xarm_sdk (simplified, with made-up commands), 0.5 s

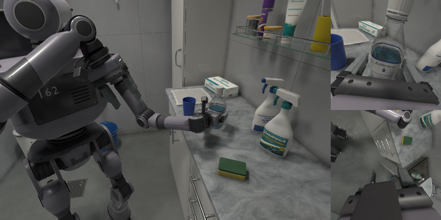R 399 95 1163, 28 32 -91, 69 59 42, 62. L 435 559 935, -17 96 -22, 98 18 1, 94. Camera 833 -166 1398, -63 61 -49, 70 71 -3
right.set_servo_cartesian([399.1, 94.5, 1163.1, 155.4, -3.0, 132.2])
right.set_gripper_position(563)
left.set_servo_cartesian([435.3, 558.9, 934.6, 176.8, -77.3, 103.2])
left.set_gripper_position(847)

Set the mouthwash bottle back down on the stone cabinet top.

right.set_servo_cartesian([399.0, 94.5, 1163.2, 155.4, -3.0, 132.2])
left.set_servo_cartesian([444.8, 505.2, 957.5, 177.2, -77.3, 103.0])
